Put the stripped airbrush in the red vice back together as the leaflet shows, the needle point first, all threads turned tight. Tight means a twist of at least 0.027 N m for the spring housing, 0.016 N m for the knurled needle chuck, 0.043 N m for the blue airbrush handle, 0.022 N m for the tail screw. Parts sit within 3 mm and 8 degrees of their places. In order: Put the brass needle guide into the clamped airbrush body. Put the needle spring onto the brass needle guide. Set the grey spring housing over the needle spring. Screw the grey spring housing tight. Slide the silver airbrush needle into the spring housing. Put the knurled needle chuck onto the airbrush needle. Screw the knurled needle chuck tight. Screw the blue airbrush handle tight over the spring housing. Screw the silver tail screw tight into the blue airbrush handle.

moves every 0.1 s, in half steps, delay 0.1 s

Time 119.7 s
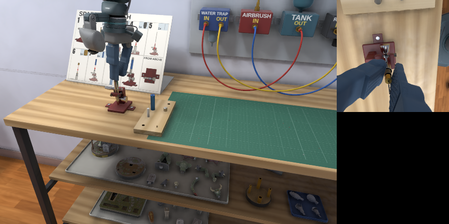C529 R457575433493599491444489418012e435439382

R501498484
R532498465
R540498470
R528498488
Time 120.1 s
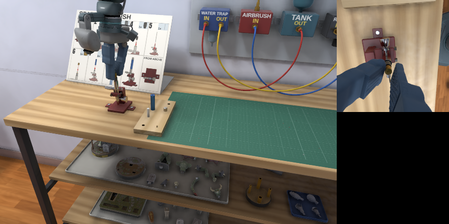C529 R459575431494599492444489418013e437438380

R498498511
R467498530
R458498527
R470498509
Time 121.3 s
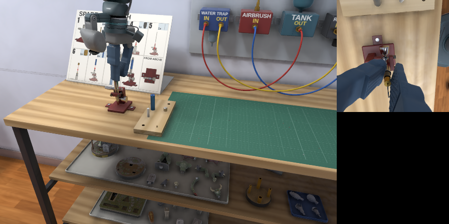C529 R459575432493599491444489418012e437439381

hold
R500496500500500500488
hold
hold
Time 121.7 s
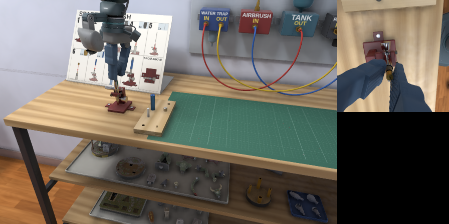C529 R458575432494599491444489418012e436439381

hold
R499498498
hold
hold
R499498498500516500500
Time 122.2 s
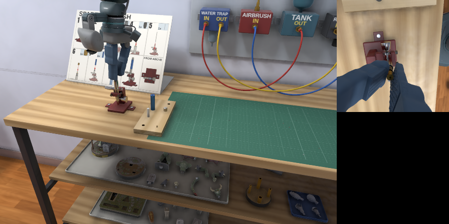C529 R458575433494599491444489418008e436439381

R497498500500530500500
R497498500500524500500
R499498498500510500500
hold
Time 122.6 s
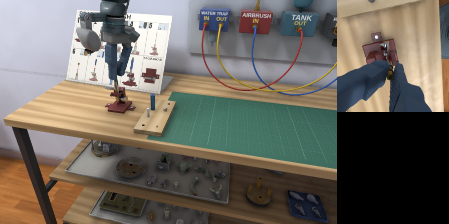C529 R458575433493599492433489427008e437439381

hold
R499498499500500500510
R499498499500500500507
hold
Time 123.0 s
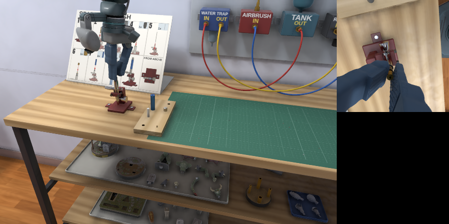C529 R458575433492599492432489427016e437439381

hold
hold
R500496497
R499486496
R499470496
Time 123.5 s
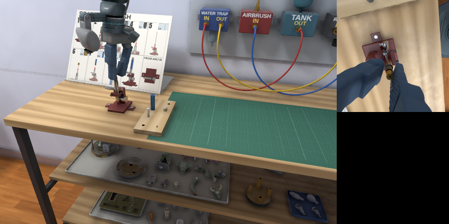C529 R458575433492599492432489427015e436438380

R502448496
R507424496
R531430492501502499506
R570458486503502497500
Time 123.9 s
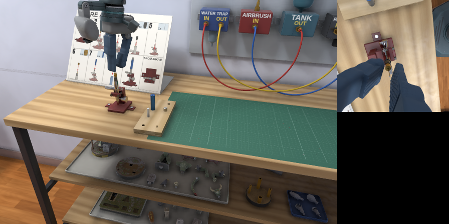C529 R459563432493599493432490427015e436430376

R598496481504502496500
R601522481506504494500
R584544483506504494500
R562560489506502492500
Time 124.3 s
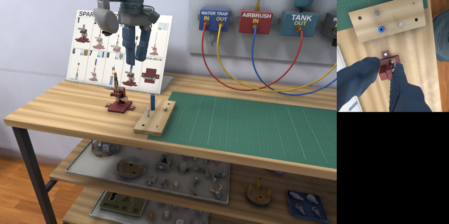C529 R478564429495600496430494429021e446434373

R542568492504502493500
R530562493506502494500
R520546494504502496500
R511530497
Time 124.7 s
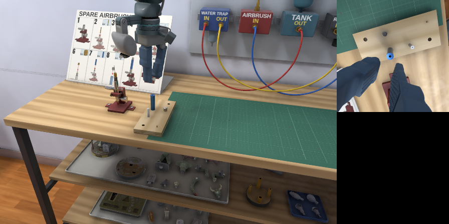C529 R487577428499600500429499429021e451444374

R504516499
hold
hold
hold
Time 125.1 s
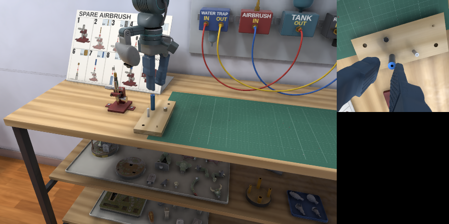C529 R488581428500600500429500430021e452446374

hold
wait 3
R494514494
R491530492
R491544492
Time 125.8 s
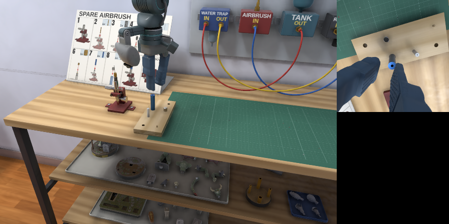C529 R488583427500600500429500430021e452448375

R496544496
R497536497
R499524499
R499510499
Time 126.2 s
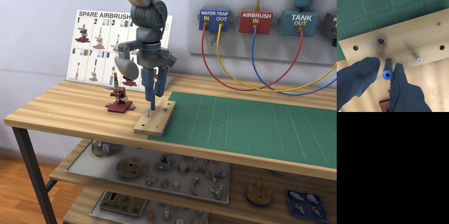C529 R487592427500600500429500430021e453454376

hold
hold
R499498499501500499479
hold
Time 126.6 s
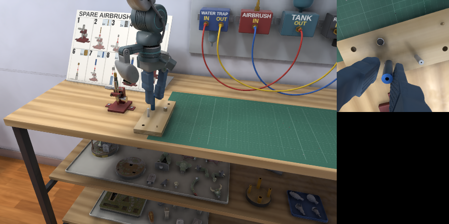C529 R487593427500600500429500430021e453454376

R499496499500500500500
hold
hold
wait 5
R499480499
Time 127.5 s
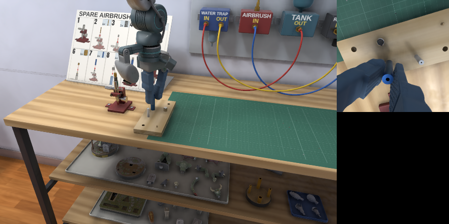C529 R487593427500600500429500430013e453454376

R497456500
R496424499
R493404499
R477394503
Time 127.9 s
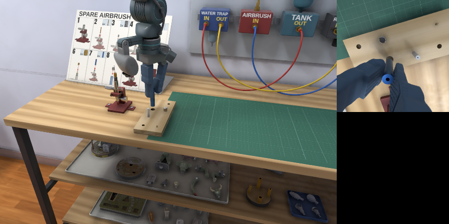C529 R487582427500600501429501430013e451443374

R456398508
R434410514
R417424517
R414432517499498501500
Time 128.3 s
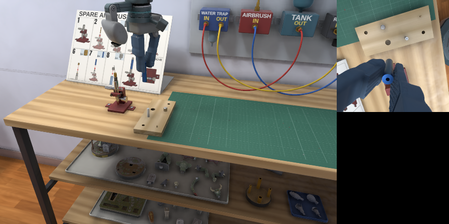C529 R477562429500600501429501430013e441427372

R418438515
R429452512
R442470510499500501500
R466494506
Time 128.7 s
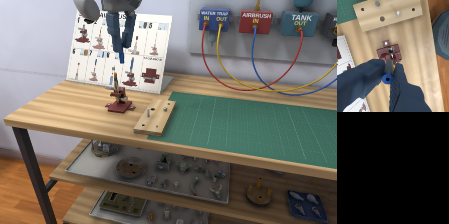C529 R461551432500600500429500429013e431419371

R486512503
R499512499500500503500
R500504497
hold
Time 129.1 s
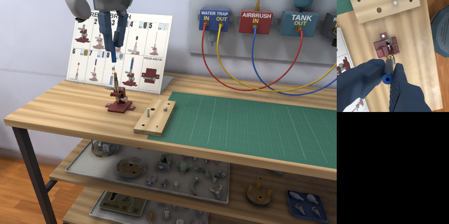C529 R458553433499600499429499429013e431420372

hold
hold
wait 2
R500508497
R499520496503500500500
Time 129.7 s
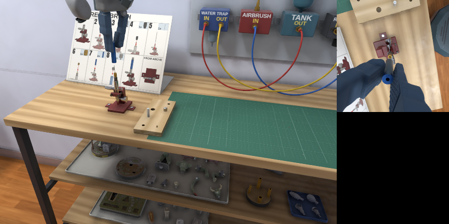C529 R458553433499600499429499429013e431421372

R499528499
R499530499
R499526499
R500516497
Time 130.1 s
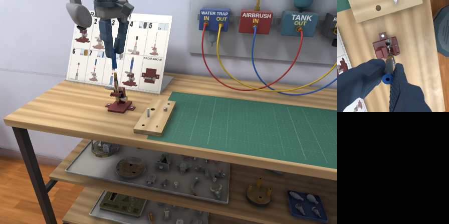C529 R458559433499600500429499429013e432424374

R500504497
hold
hold
R499500499
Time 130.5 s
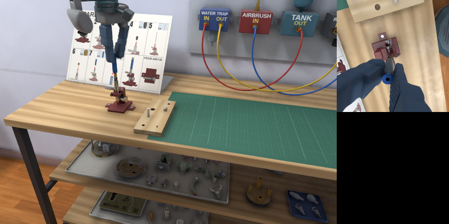C529 R458561433499600500429499429013e433425374

R499506499
R499508499
R500508497
R500508497
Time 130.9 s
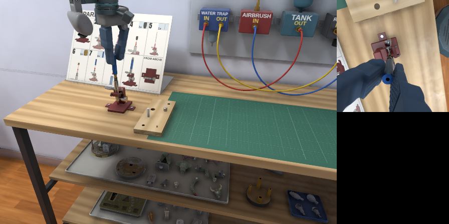C529 R458563433499600500429499429013e433426375

R500508497
R499508499
R499508499
R499510499
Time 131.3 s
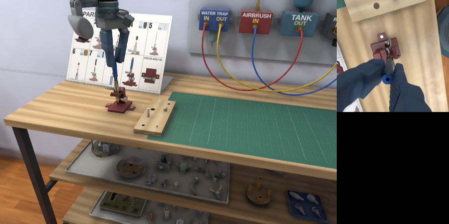C529 R458565433499600500429499429013e433427376

R500498497
hold
hold
hold
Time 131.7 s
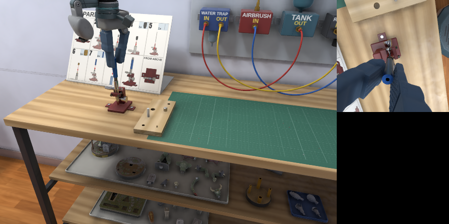C529 R458565433499600500429499429013e433427376

hold
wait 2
R499500499
R499506499
R499508499
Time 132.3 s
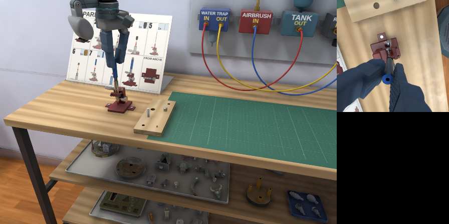C529 R458566433499600500429499429013e433428376

R500508497
R500506497
R500506497
hold
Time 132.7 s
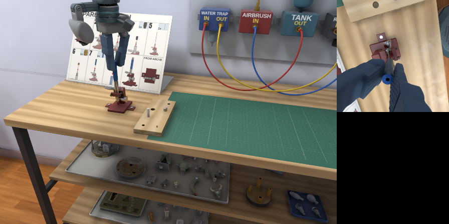C529 R458567433499600500429500429013e434429377

R499498499
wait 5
R499498499500500500510
R499498499500500500504
hold
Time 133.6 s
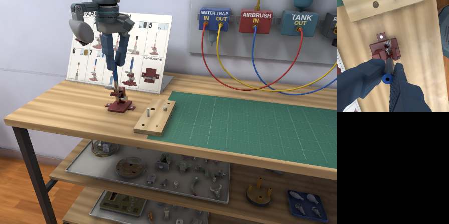C529 R458568433499600500429499429020e434429377

R500496497
R499496496
hold
R497498497500500497500
